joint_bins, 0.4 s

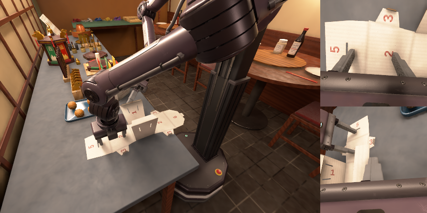R joints 22 59 -89 111 26 -25 -93, 401 -124 827, 69 39 -61, 5 -87 -50, 0. L joints 69 9 -112 55 -46 7 -132, 522 8 775, 0 -28 -96, -100 2 0, 80. Torso joints 817. Base. Camera 544 431 1237, -39 -69 -61, -88 48 2

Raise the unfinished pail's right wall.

128 101 130 129 133 102 113 1 128 128 128 128 128 128 128 186 128 128 128 128
